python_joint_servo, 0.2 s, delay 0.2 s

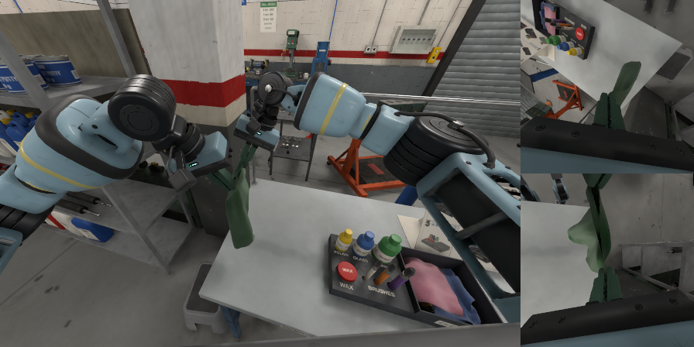R joints 104 13 -84 68 -70 81 -117, 516 22 1170, -5 42 -91, 13 90 41, 3. L joints 89 32 -58 117 88 -90 78, 393 50 1195, 20 -43 -88, 13 90 -41, 2. Torso joints 518. Base. Camera 96 -4 1455, 79 -4 -62, -5 -100 0
right.servo_j([1.823, 0.226, -1.462, 1.181, -1.217, 1.417, -2.048])
right.gripper.move(0.003)
left.servo_j([1.556, 0.561, -1.017, 2.050, 1.528, -1.578, 1.360])
left.gripper.move(0.002)
torso.move(0.518)
base.move(0.000, 0.000, 0.000)

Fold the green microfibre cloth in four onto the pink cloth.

right.servo_j([1.798, 0.116, -1.542, 1.059, -1.285, 1.421, -1.997])
left.servo_j([1.507, 0.599, -1.083, 2.033, 1.473, -1.596, 1.195])
left.gripper.move(0.003)
